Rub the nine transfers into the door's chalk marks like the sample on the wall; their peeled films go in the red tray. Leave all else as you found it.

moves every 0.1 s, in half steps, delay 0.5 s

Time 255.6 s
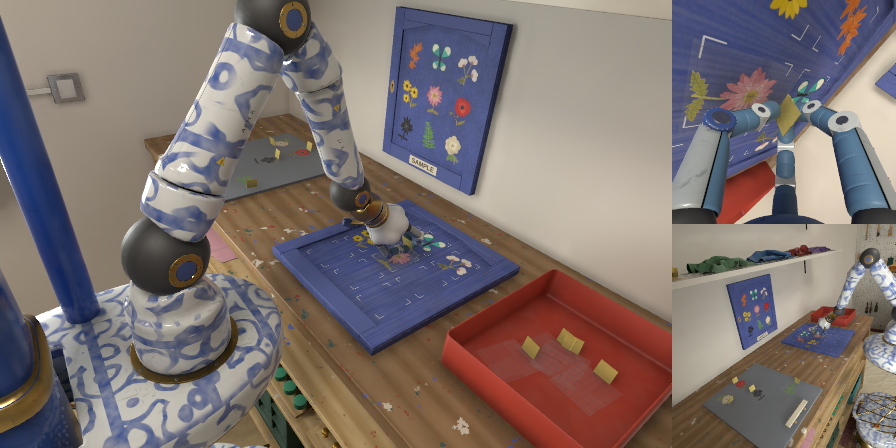C532 R544642450556572541558431543010t500487645i510508646m490508646e480525403

R501496489497498505500t500483501i515507500m485507500
R501496482492494510500i511505501m489505501
R502494480491488513500
R501494485488482514500
R501496485487478516500
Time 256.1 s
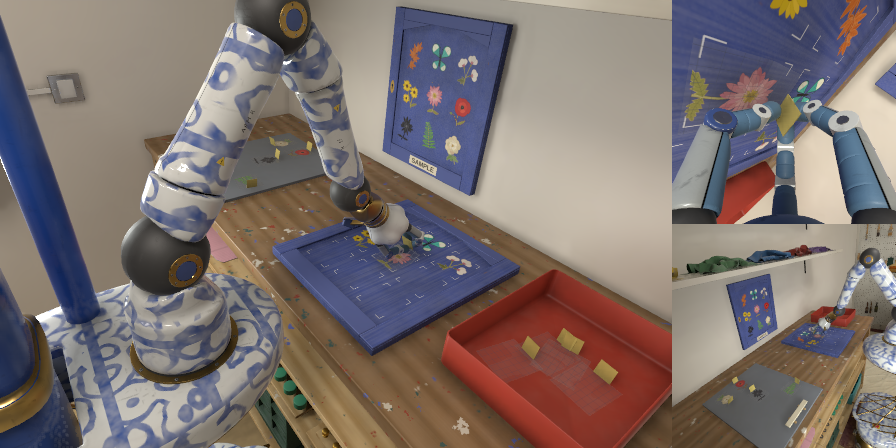C532 R544641450556572541558431543020t500482646i515510646m485510646e480525403

R501496487487478516500i501500500
R502496488486476513500
R500496491484472512500
R500498491483470514500
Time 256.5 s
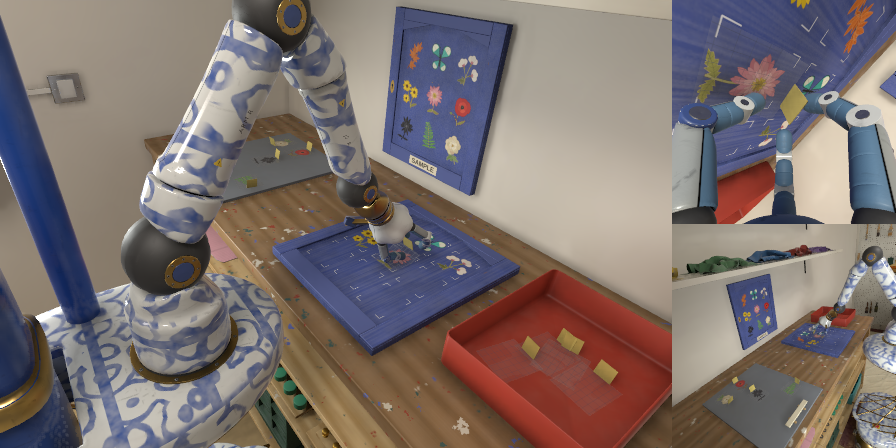C532 R544640447548578540560437550042t500470646i525515647m475514647e481523395

R500498491485470515500
R498502495490470518500
R496504498497474519500
R498504499502484513500
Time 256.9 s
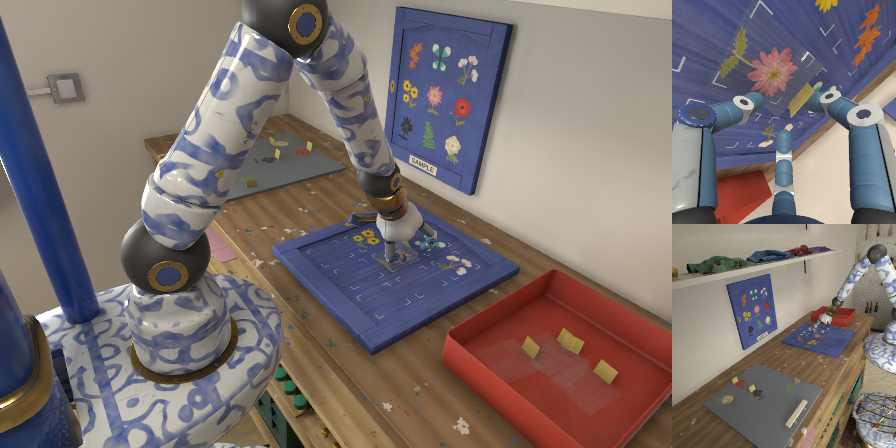C532 R544639444534586538556449566043t500470646i526515647m475515647e488523382

hold
hold
hold
R497504501500488509500
